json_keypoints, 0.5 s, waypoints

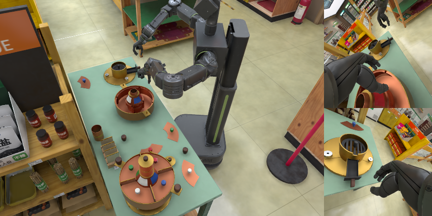R 508 -221 120, -9 10 -99, 96 -26 -12, 22, tips 13 22 104, 20 56 105, 5 57 105, -8 34 55, -18 32 50. L 416 120 173, 0 0 -100, -70 72 0, 51, tips 12 -7 104, 20 -71 105, 5 -71 105, -8 -33 56, -18 -33 50. Base. Camera 246 1269 1170, 4 -68 -74, -100 -7 1
{"right": {"points": [519.4, -233.4, 239.0, 488.0, -215.6, 122.7, 528.5, -226.6, 117.7], "thumb": [12.6, 21.6, 104.3], "index": [20.1, 56.3, 105.2], "middle": [5.2, 56.7, 105.1], "ring": [-8.4, 33.6, 55.3], "little": [-18.2, 32.4, 49.7]}, "left": {"points": [416.0, 120.6, 292.7, 391.5, 145.7, 172.6, 440.8, 94.9, 172.8], "thumb": [12.3, -7.5, 104.5], "index": [20.0, -70.8, 105.2], "middle": [5.1, -70.9, 105.2], "ring": [-8.4, -33.4, 55.7], "little": [-17.6, -32.9, 49.9]}, "base": [0.0, 0.0, 0.000]}

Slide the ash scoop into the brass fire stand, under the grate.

{"right": {"points": [512.1, -209.6, 202.4, 496.8, -167.4, 89.1, 523.0, -200.1, 81.4], "thumb": [12.8, 21.4, 104.1], "index": [20.1, 56.1, 105.7], "middle": [5.1, 56.2, 104.8], "ring": [-8.4, 34.0, 55.0], "little": [-17.9, 32.2, 49.5]}, "left": {"points": [415.9, 120.6, 292.7, 391.6, 145.6, 172.6, 440.7, 95.1, 172.8], "thumb": [12.4, -6.9, 104.5], "index": [20.0, -70.7, 105.2], "middle": [5.1, -70.8, 105.2], "ring": [-8.5, -33.4, 55.6], "little": [-17.3, -32.9, 50.1]}}
